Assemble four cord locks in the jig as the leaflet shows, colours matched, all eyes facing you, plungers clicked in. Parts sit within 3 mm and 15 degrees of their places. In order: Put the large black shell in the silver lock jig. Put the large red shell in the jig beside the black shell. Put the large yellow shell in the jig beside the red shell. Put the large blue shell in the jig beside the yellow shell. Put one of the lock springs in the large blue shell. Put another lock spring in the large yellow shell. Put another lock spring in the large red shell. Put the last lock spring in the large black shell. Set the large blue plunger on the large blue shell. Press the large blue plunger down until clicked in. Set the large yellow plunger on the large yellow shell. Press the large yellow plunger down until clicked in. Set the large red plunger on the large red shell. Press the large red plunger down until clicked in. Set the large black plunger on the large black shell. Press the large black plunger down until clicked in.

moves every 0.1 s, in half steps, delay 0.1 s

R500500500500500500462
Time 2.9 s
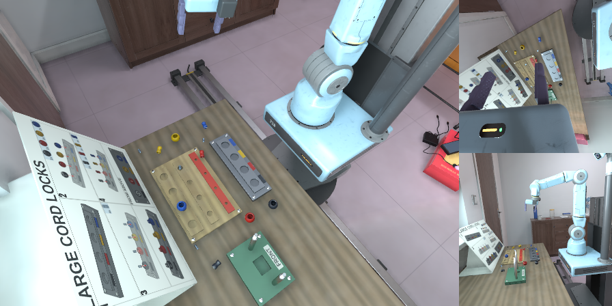C557 R494596392479597510593517534072e583538411

R503502492502498501500
R509506480504496501500
R516512463508488503500
R521518448511480504500
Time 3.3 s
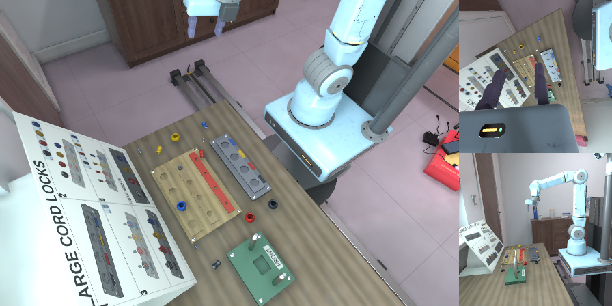C557 R496597389478597511592517536045e583538411

R525524437517472506500
R529526426521464508500
R531526422523460508500
R531526422522460510500
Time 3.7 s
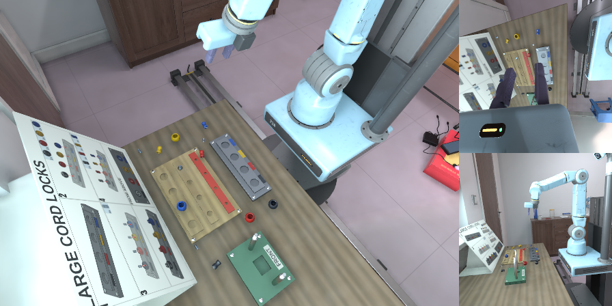C557 R500602377472594517582515555034e583538410

R528526423519458513500
R529526421519456513500
R528524423516458514500
R526524422514458514500
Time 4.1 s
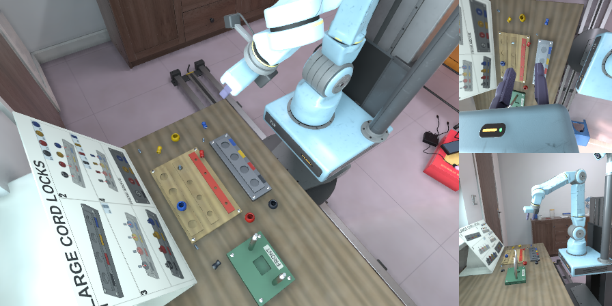C557 R506607359458588521560510580034e580538407

R529526421513456516500
R527524420511456517500
R527522420509458516500
R528524419507458515500
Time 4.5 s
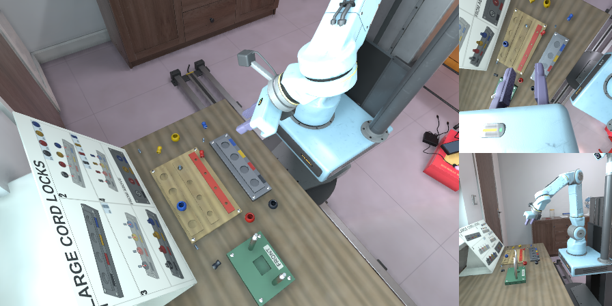C557 R513613339441580512526505596034e576538402

R530524417506456517500
R530524417505456517500
R529524415503454516500
R531524415500454517500
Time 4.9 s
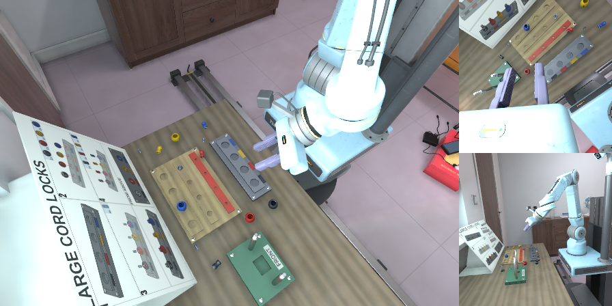C557 R519619321431572495494501600034e570540394

R533524414498454516500
R532526414496456516500
R532526414493456514500
R533524414493456512500
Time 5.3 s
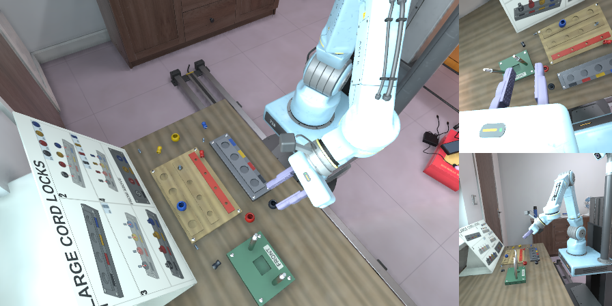C557 R525624305428564473465499594034e566542384

R535522417491460512500
R530522424492466510500
R524516439494476506500
R516512457497486503500
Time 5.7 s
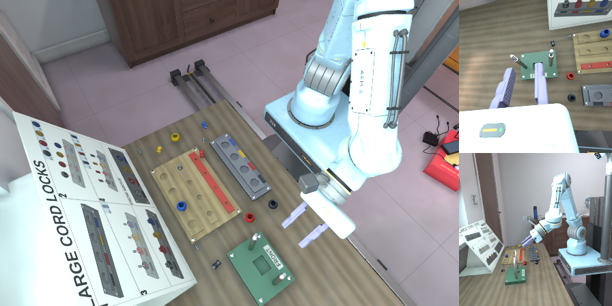C557 R532630285435556448437499578034e561546374

R510508474497492501500
hold
hold
hold
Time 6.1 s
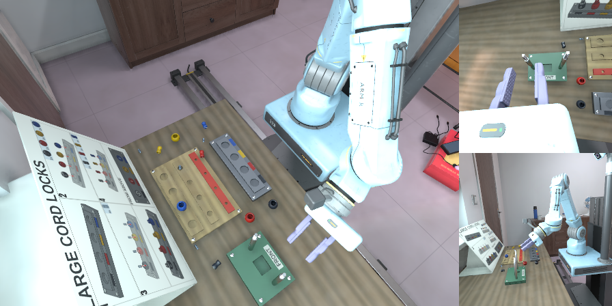C557 R534631280437554444433500575034e560548370

hold
B500499500
B500493500
B500483500
B500472500
B500461500
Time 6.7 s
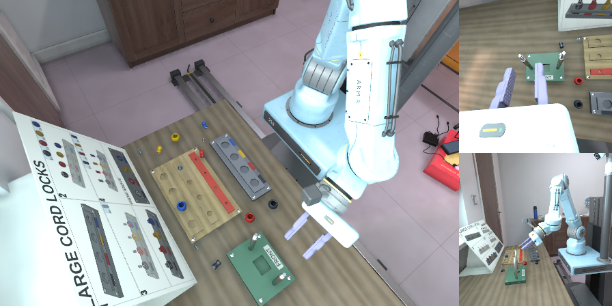C557 R533631282437554444434500575034e558548372

B500452500
B500444500
B500439500
B500436500
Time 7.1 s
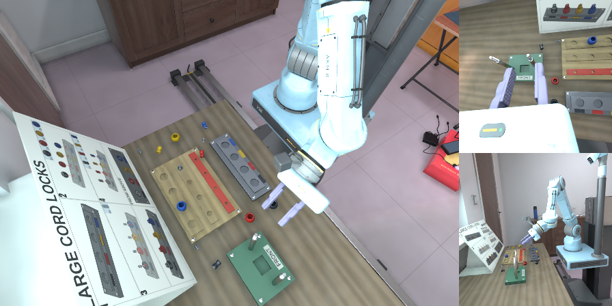C557 R521631299437554444434500575034e547548389

B500435500
B500437500
B500440500
B500447500
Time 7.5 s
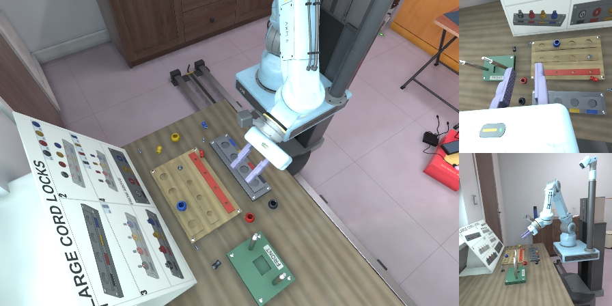C557 R508631320437554444434500575034e532548412

R501500498 B500453500
B500463500
B500472500
B500483500
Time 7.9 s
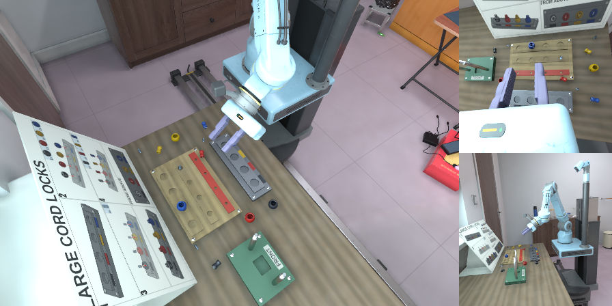C557 R495631339437554444434500575034e521548429

hold
hold
hold
hold
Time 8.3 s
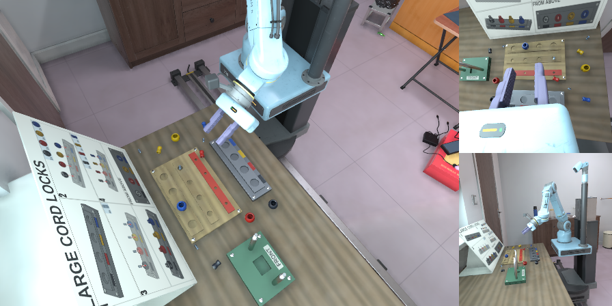C557 R492631343437554444433500575034e518548433

hold
R500502500
R500512500e500512500
R500526500e500526500
R500540500e499538497
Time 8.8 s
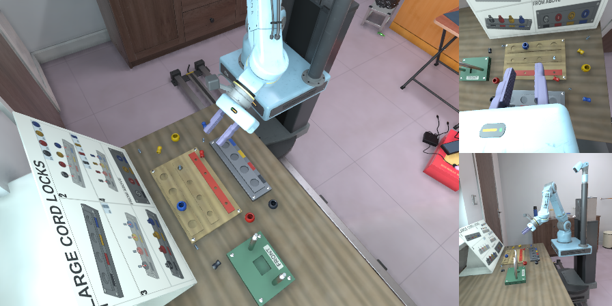C557 R492632343437554444434500575034e518549432

R500550500e496544492
R500548500e499542496
R500544500e501542498
R500536500e501540503
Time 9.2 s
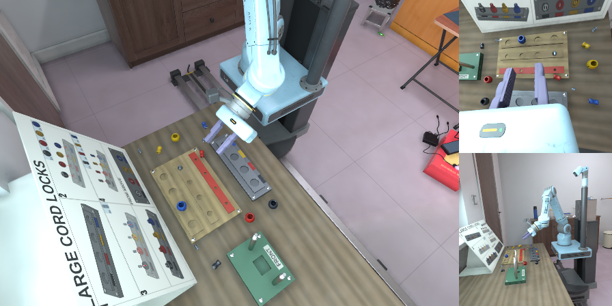C557 R492642343437554444434500575034e518558431

R500540500e499542502
R500540500e499542502
R500540500e501542503
R500530500e504538508
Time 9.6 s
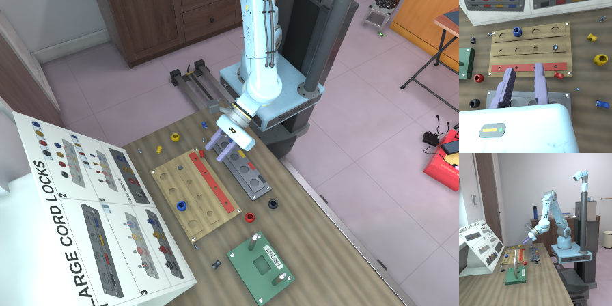C557 R492649343437554444434500575034e518567432

R500516500e504524508
hold
hold
hold
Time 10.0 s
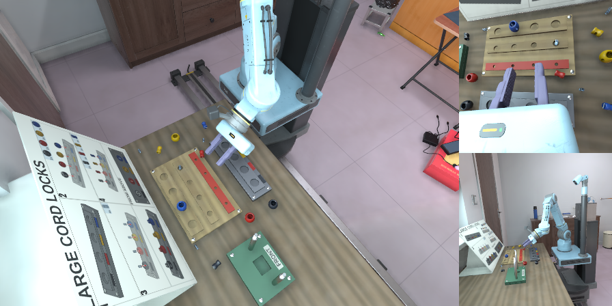C557 R492655343437554444434500575034e518572433

hold
R517502495
R536502488500502500500
R564502476500506500500
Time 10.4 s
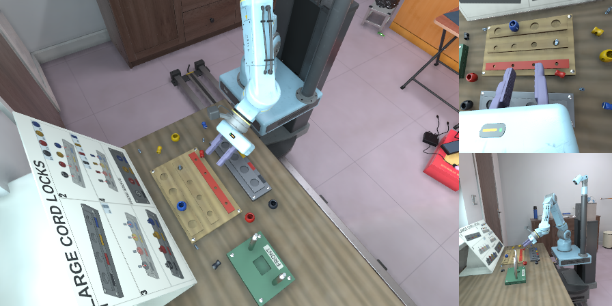C557 R493655343437554444434500575034e519572432

R586502469500508500500
R607502463500510500500
R614502461501514498500
R619506458501516498500
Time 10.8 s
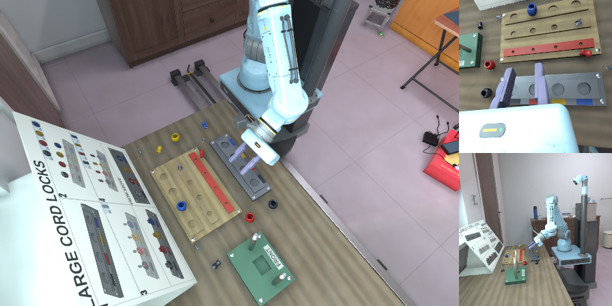C557 R511655336434554448438500578034e524576424

R616508457501516498500
R601514458500514500500
R573518463500512500500
R541522470500508500500
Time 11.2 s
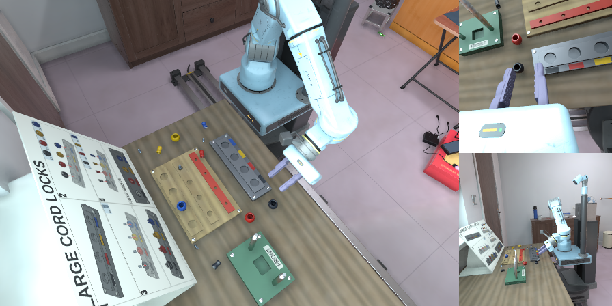C557 R533656328430555455446500584034e537584409

R512522479500506500500
R498514489
hold
R500500500
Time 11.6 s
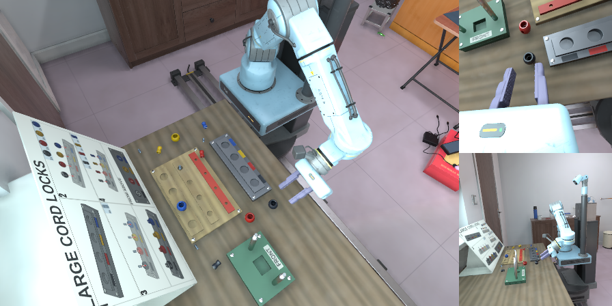C557 R540661322427555460452500588034e541590403

hold
R497504497
R484516490498498499500e483508489
R472528483
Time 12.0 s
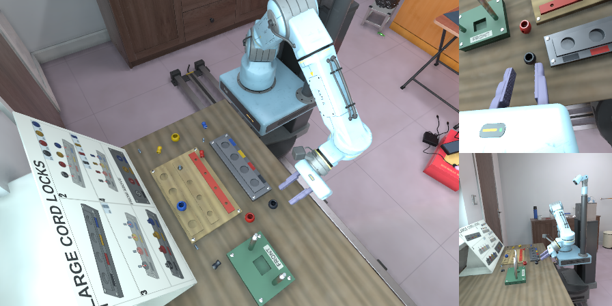C557 R540661321427555459451500587034e541590402

R469530485
R479522488
R484516492
R488512491
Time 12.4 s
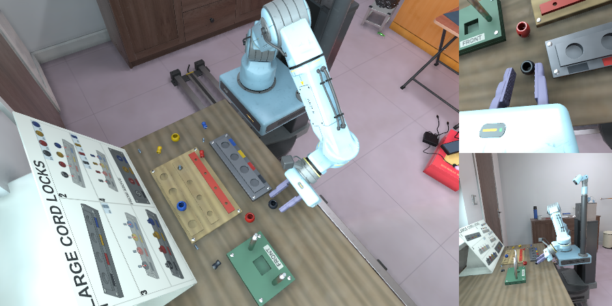C557 R534667318427555458451501587034e537593399

R494508494
R498504495500500500485
hold
hold
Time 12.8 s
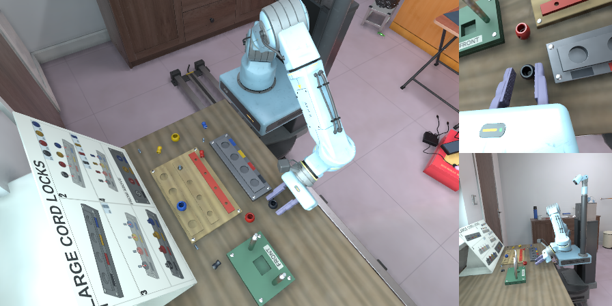C557 R532669317427555459451501587032e536595398

hold
hold
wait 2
R500488500500500500490
R499476502500496500500
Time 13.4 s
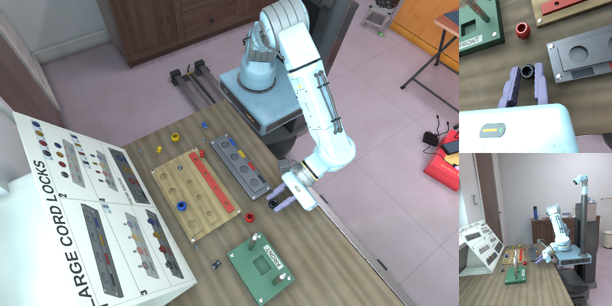C557 R532669317427555458451501587024e536595398

R493470508500486500500
R483470513500476500500
R473470520500462500500
R471472526500452500500
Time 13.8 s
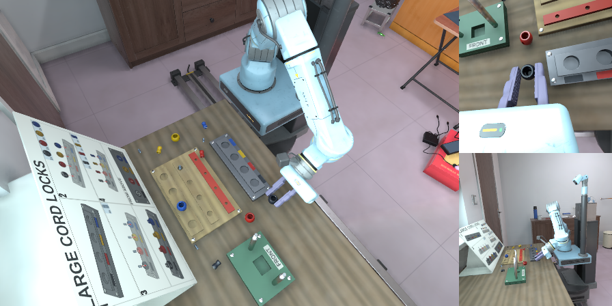C557 R531664318431555453445501583024e533589403

R469478531498446499500
R469486533499444497500e440458576
R471496532501448498500e444468567
R476504525500456500500e454480549
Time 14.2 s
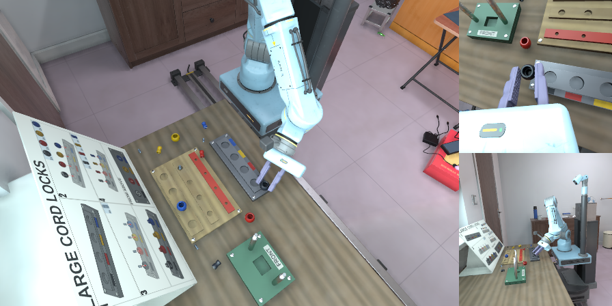C557 R525659324452554431419501558024e522578420

R483512517500470500500e466492528
R490516511501482498500e475500510
Re486502503
R499502502500498500500
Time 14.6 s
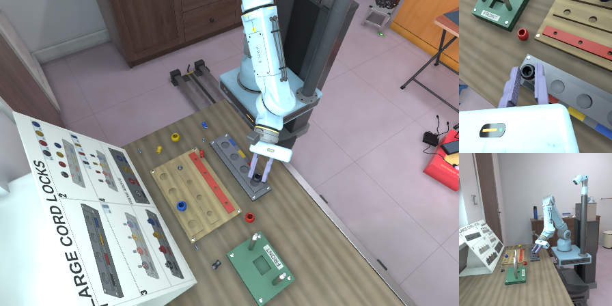C557 R521660329473555421406502534024e515576427

hold
hold
R496512499
R494522500499500502500
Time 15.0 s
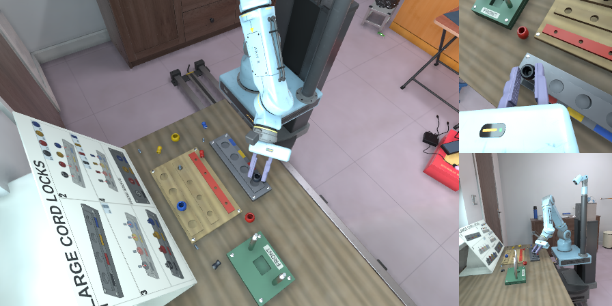C557 R521660330475555421405502531024e514576427

R494524500
R498518499
R500512500
R500504500500500500510
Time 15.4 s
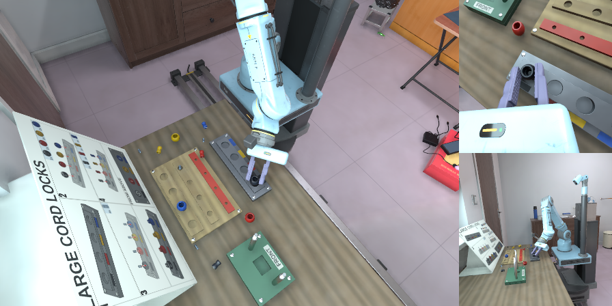C557 R520665330474555420405501531024e512578424

R500500500500500500507
hold
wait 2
R498498499
R497496501
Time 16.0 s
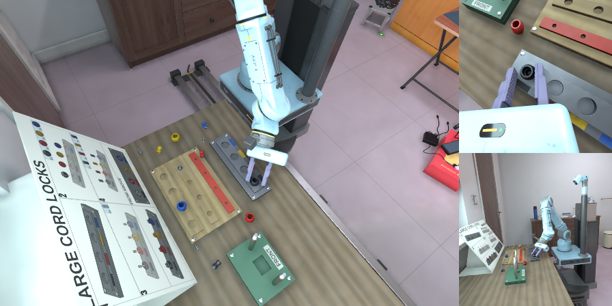C557 R520666330474555420405501531031e512578424

R497486501
R501476498500504500500
R504472489500516500500
R510474478502528501503
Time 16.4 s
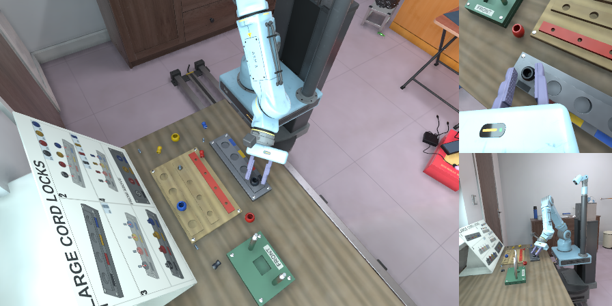C557 R519663330474555420405501532031e513577425

R514480467500544500500
R518488462500554500500
R520496456502562501500
R520500456502564501500
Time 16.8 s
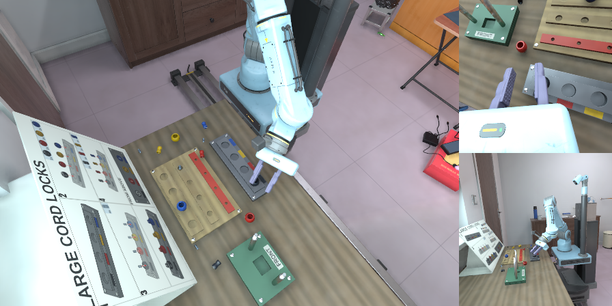C557 R522658323452555432419501559034e523579418

R516508461500558500500
R512510466500550500500
R503514474500534500500
R497516480499520502500
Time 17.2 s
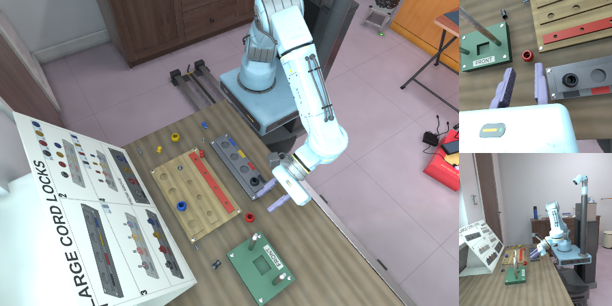C557 R525659314428555459451501587034e534591402

R493508491499510502500
hold
hold
hold
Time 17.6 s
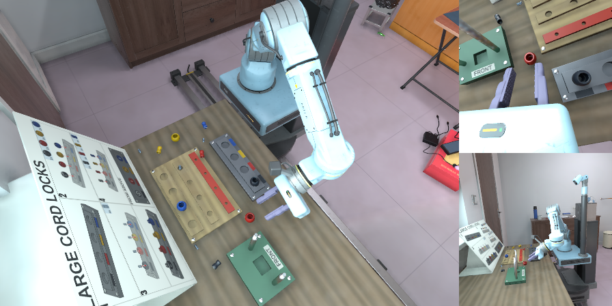C557 R524661312424555466460501592034e536595397

R486516493e484510490
R471528487
R469532486
R480522491
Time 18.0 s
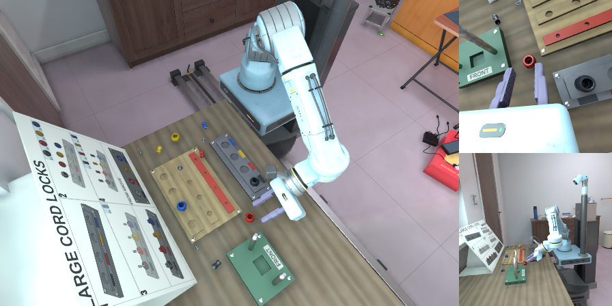C557 R522663311424555466459501591034e534597395

R484518492
R488512493
R493508495
R498504495500500500485
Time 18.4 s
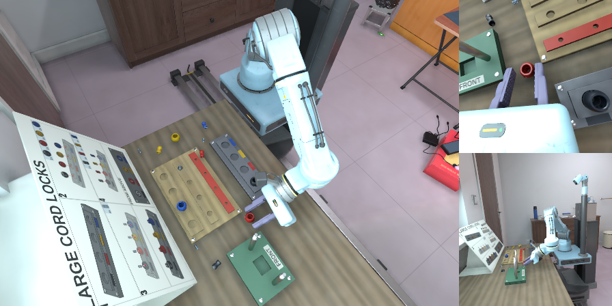C557 R517668309424555466459501591034e532600394

hold
hold
hold
R500498500
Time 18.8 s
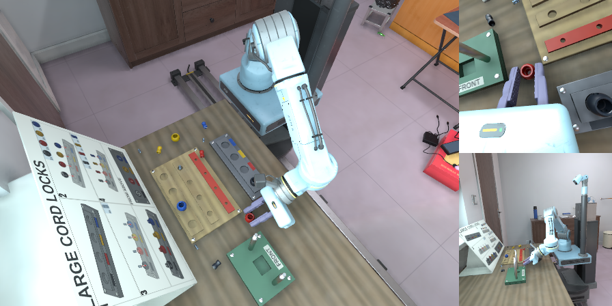C557 R517669308424555466459501591024e532600393

R499484502500498500500
R500470506500496500490
R497460520500488500500
R493458536500480500500
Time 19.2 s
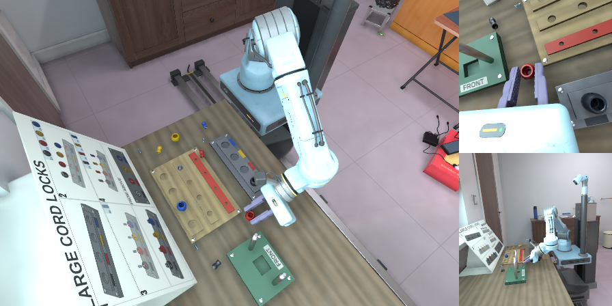C557 R517666309424555465458501591024e532598395

R490460556498468499500
R490468573500458500500
R488476585500454500500
R491488584501452498500e464438604
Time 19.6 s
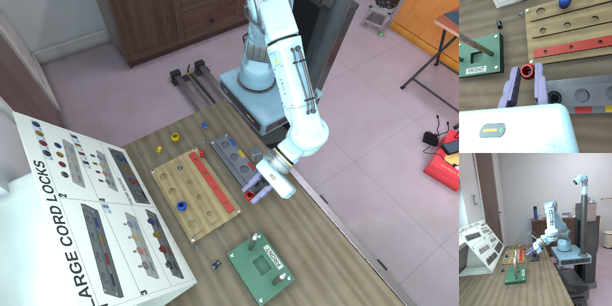C557 R516658318432554451442501581024e526584411

R491502578501456498500
R492514567500462500500
R496524545500474500500
R497528525501486498500
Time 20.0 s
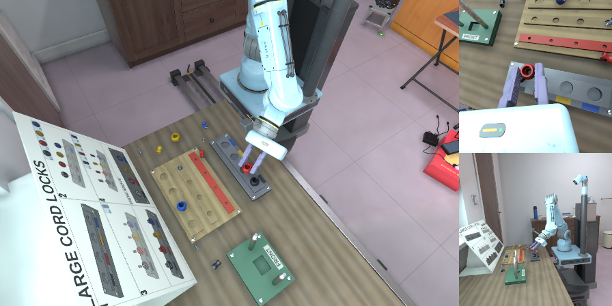C557 R514657337454555430417501555024e521573430

R499520508
hold
hold
R500500500
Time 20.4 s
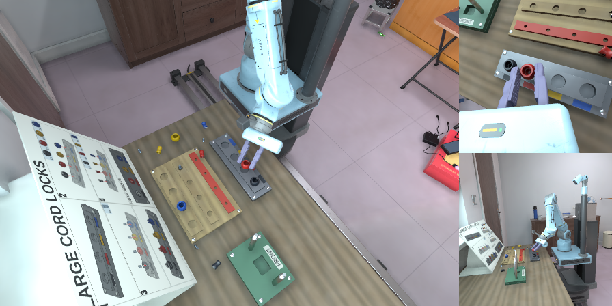C557 R514661341459555427413502550024e519572432

R500502500
R498510499502498501500
R496520499501498503500
R497522501
R500520500
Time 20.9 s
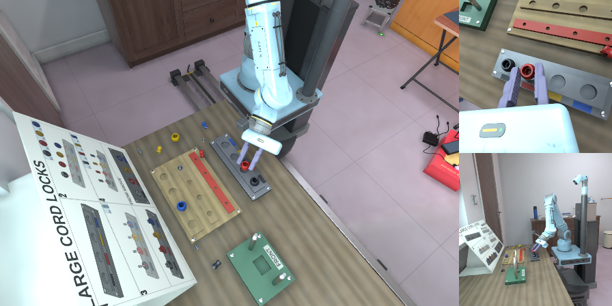C557 R514662340460556427413501549024e518573430

R500510500
R498504499500500500510
R499500502500500500507
hold
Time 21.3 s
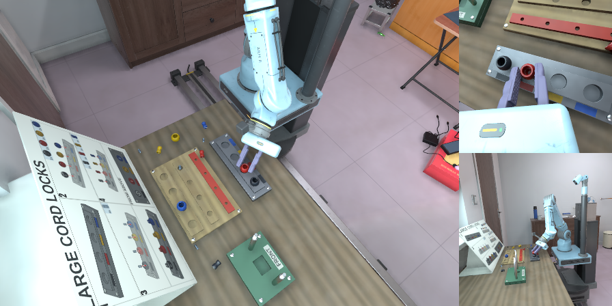C557 R514665340459555427413501549024e518575428

R500500500
hold
R498500499
R496496501
R495484502
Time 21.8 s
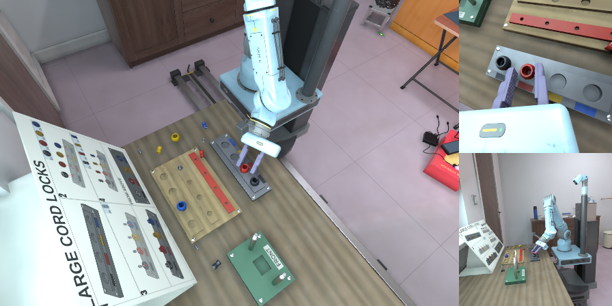C557 R514666341459555427413501549031e517575428

R497472503500502500500
R490468509500510500500
R478468520503518499503
R462472533503528497500
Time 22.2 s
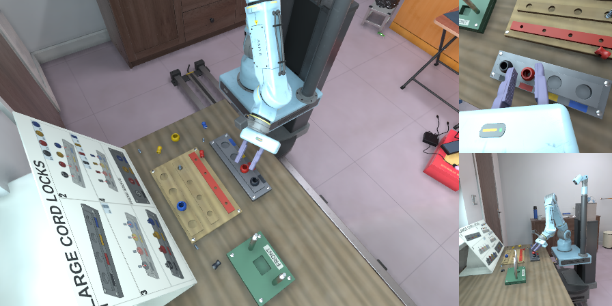C557 R512661342457555429415501552031e520572432

R450476544503538497500
R441484551503544497500
R435490557503548497500
R430498558503550497500
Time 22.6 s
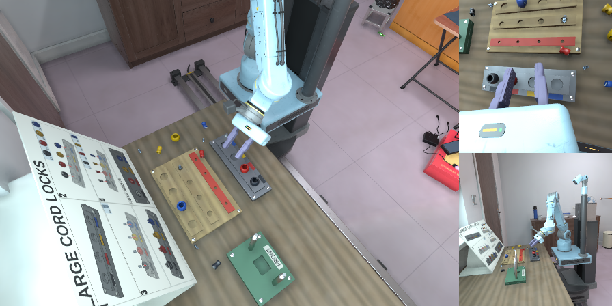C557 R504656349444557440428501569034e523569438

R431502556504550495500
R431508554504548495500
R430512551503546497500
R433518544501540496500
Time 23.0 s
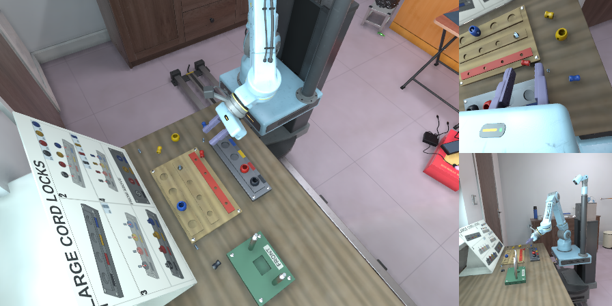C557 R488656363427561468461501592034e522569440

R440520536501534496500
R454522521501522498500
R469518508500510500500
R484510503500504500500
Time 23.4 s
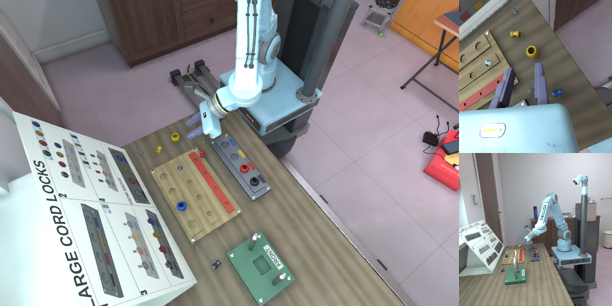C557 R475660371424563487484501599034e518571437

hold
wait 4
R501500498
hold
hold
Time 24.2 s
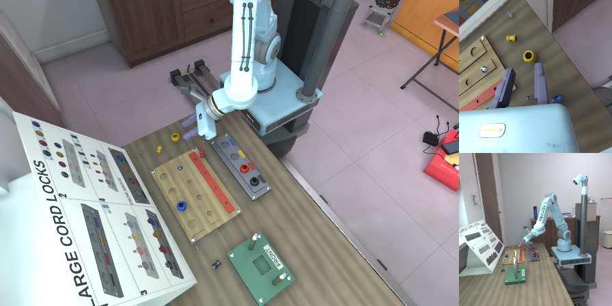C557 R473661371423563489486501599034e517571436

hold
R485514499
R469528497
R467530497
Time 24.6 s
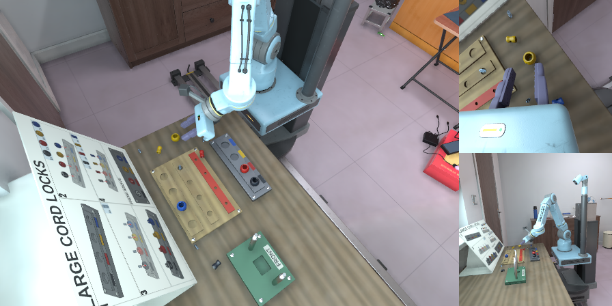C557 R471663371423563489486501599034e516572435

R476522496
R482516498
R485514499
R492508497e486506497
